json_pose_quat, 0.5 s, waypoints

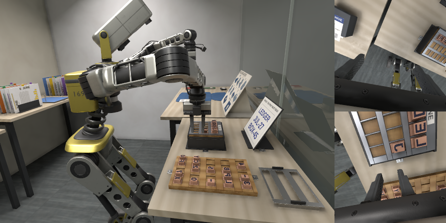R 416 -111 864, 1 0 -100, 97 -23 1, 33. L 447 276 1067, 0 0 -100, 0 -100 0, 110. Base. Camera 275 -892 1183, 2 96 -28, 100 -3 -5
{"right": {"position": [0.416, -0.111, 0.864], "rotation": [0.002, 0.786, 0.619, 0.002], "gripper": 0.033}, "left": {"position": [0.447, 0.276, 1.067], "rotation": [0.001, 1.000, 0.000, 0.000], "gripper": 0.110}, "base": [0.000, 0.000, 0.000]}

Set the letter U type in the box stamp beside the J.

{"right": {"position": [0.339, -0.194, 0.805], "rotation": [0.001, 0.786, 0.618, 0.000]}}
